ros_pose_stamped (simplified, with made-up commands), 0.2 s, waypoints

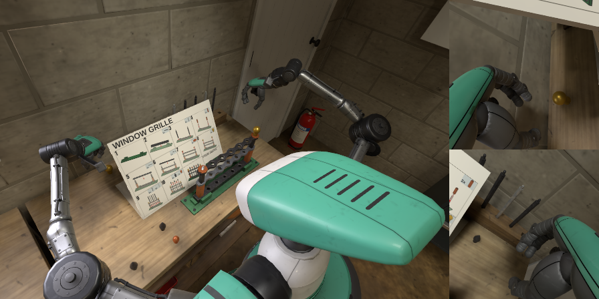R 523 -385 274, 2 2 -100, 100 1 2, 35, tips 15 22 124, 24 72 125, 6 72 125, -10 40 66, -21 39 59. L 740 183 134, 28 6 -96, -50 86 -9, 39, tips 15 -20 124, 24 -74 126, 7 -74 125, -10 -40 66, -21 -39 59. Base. Camera 98 321 815, 41 -57 -71, -71 -69 15
right_pose: {position: {x: 0.5227, y: -0.3851, z: 0.2738}, orientation: {x: -0.704, y: -0.710, z: -0.014, w: 0.000}}
right_gripper: {position: 0.0351}
right_thumb: {thumb_x: 0.0145, thumb_y: 0.0215, thumb_z: 0.1239}
right_index: {index_x: 0.0236, index_y: 0.0715, index_z: 0.1253}
right_middle: {middle_x: 0.0063, middle_y: 0.0717, middle_z: 0.1252}
right_ring: {ring_x: -0.0100, ring_y: 0.0402, ring_z: 0.0659}
right_little: {little_x: -0.0210, little_y: 0.0392, little_z: 0.0592}
left_pose: {position: {x: 0.7403, y: 0.1829, z: 0.1336}, orientation: {x: -0.261, y: 0.955, z: -0.007, w: 0.143}}
left_gripper: {position: 0.0391}
left_thumb: {thumb_x: 0.0154, thumb_y: -0.0199, thumb_z: 0.1243}
left_index: {index_x: 0.0240, index_y: -0.0737, index_z: 0.1256}
left_middle: {middle_x: 0.0067, middle_y: -0.0742, middle_z: 0.1255}
left_ring: {ring_x: -0.0100, ring_y: -0.0402, ring_z: 0.0659}
left_little: {little_x: -0.0213, little_y: -0.0388, little_z: 0.0594}
base: {forward: 0.0000, left: 0.0000, turn_left: 0.000}

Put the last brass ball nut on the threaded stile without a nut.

right_pose: {position: {x: 0.5225, y: -0.3849, z: 0.2741}, orientation: {x: -0.705, y: -0.710, z: -0.014, w: 0.000}}
right_thumb: {thumb_x: 0.0140, thumb_y: 0.0213, thumb_z: 0.1239}
right_index: {index_x: 0.0238, index_y: 0.0715, index_z: 0.1258}
right_middle: {middle_x: 0.0063, middle_y: 0.0714, middle_z: 0.1253}
right_ring: {ring_x: -0.0100, ring_y: 0.0404, ring_z: 0.0660}
right_little: {little_x: -0.0215, little_y: 0.0395, little_z: 0.0589}
left_pose: {position: {x: 0.7515, y: 0.1605, z: 0.1042}, orientation: {x: -0.187, y: 0.967, z: -0.024, w: 0.170}}
left_gripper: {position: 0.0395}
left_thumb: {thumb_x: 0.0154, thumb_y: -0.0200, thumb_z: 0.1243}
left_index: {index_x: 0.0242, index_y: -0.0742, index_z: 0.1256}
left_ring: {ring_x: -0.0104, ring_y: -0.0406, ring_z: 0.0651}
left_little: {little_x: -0.0208, little_y: -0.0385, little_z: 0.0586}
base: {forward: 0.0001, left: 0.0000, turn_left: 0.000}
